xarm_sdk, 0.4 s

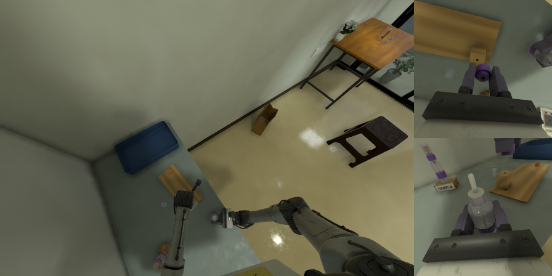R 174 -41 53, 26 96 -9, 97 -26 0, 38. L 282 70 130, 0 1 -100, -83 -55 -1, 29. Base. Camera 220 -14 986, 43 -10 -90, -23 -97 0
right.set_servo_cartesian([173.7, -41.4, 52.9, -179.4, -85.1, 74.3])
right.set_gripper_position(343)
left.set_servo_cartesian([282.0, 69.9, 129.9, -179.6, 0.1, -56.5])
left.set_gripper_position(265)
base.move(0.0, 0.0, 0.0)

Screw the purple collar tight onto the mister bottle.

right.set_servo_cartesian([173.9, -41.5, 52.9, -179.1, -85.1, 74.0])
right.set_gripper_position(8)
left.set_servo_cartesian([218.7, 3.1, 157.7, -179.7, 0.2, -54.9])
left.set_gripper_position(212)
